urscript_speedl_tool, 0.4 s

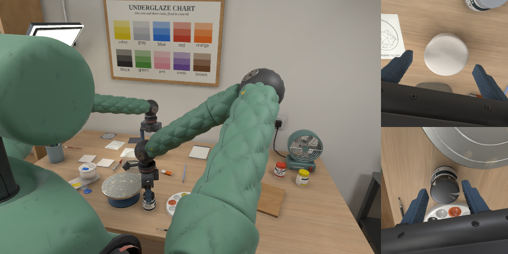R -160 678 825, 0 100 0, -15 0 99, 58. L -209 658 1268, 0 100 -1, 96 0 -28, 104. Base. Camera 1501, 1 40 91, 100 -2 0

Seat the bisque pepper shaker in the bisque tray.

speedl(in_tool([0.001, -0.001, -0.002, 0.00, 0.00, 0.00]), a=5) # right
rq_move(101) # right
speedl(in_tool([-0.002, -0.001, -0.001, -0.02, 0.00, 0.00]), a=5) # left
rq_move(15) # left
set_base([0.000, 0.000, -0.002])
